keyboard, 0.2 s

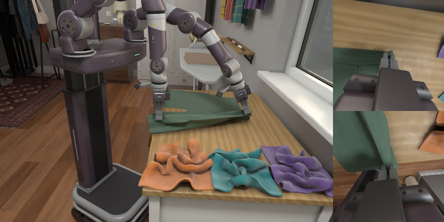R -18 446 880, 1 100 0, 4 0 -100, 11. L 393 455 982, 47 88 -7, -14 -1 -99, 7. Base. Camera 680, 1 43 90, 100 -3 0

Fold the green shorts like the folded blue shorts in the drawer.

R> d2 r22 w14 x5 L> r14 w16 k1 x3
